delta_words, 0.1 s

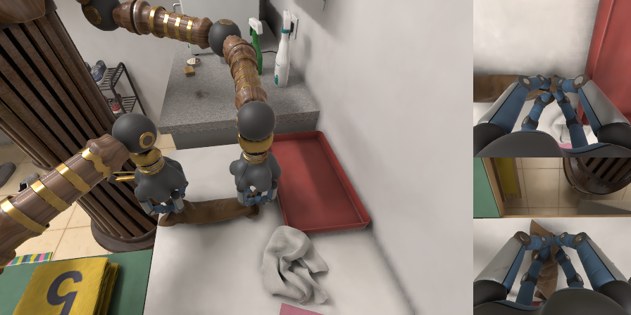R -220 563 336, -1 100 0, 64 0 77, 9, tips 0 -14 176, 14 0 176, 0 14 176, -11 -3 175. L 26 563 356, 0 100 -1, 65 0 76, 9, tips 0 14 177, 13 0 177, -1 -14 177, -12 1 176. Base. Camera 1419, -4 74 68, 100 5 0

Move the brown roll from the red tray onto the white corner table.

R down 1 close 9t500504498i493500496m500492496r505502497 L down 1 close 9t500493496i491500495m501510494r508499495 B500500500
